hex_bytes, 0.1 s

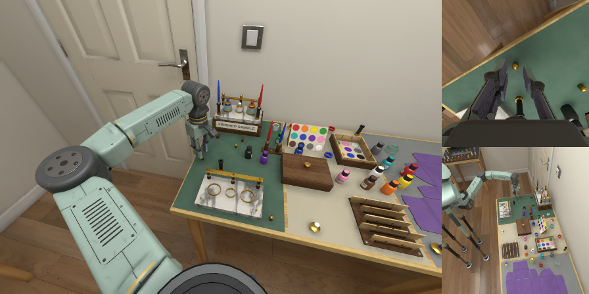R -78 495 514, 0 100 0, 68 0 73, 27. Base. Camera 546, 0 68 73, 100 0 0

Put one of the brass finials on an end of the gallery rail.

7F9807867800800800C6A800800800
